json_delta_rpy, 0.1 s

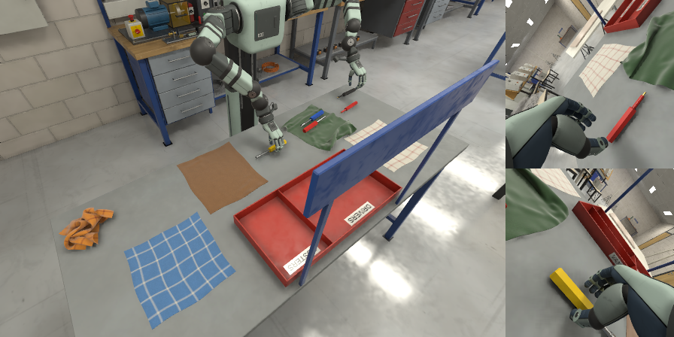R 496 -222 24, 0 0 -100, 100 4 0, 40, tips 12 13 105, 18 65 105, 3 65 105, -10 66 102. L 443 331 113, 0 0 -100, -100 -4 0, 30, tips 13 -18 105, 17 -60 105, 4 -61 105, -11 -61 102. Base. Camera 1146 -794 770, -57 39 -72, 58 82 -1

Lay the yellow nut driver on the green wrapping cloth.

{"right": {"position": {"x": 0.5, "y": -0.8, "z": -1.9}, "grip": 0.50}}
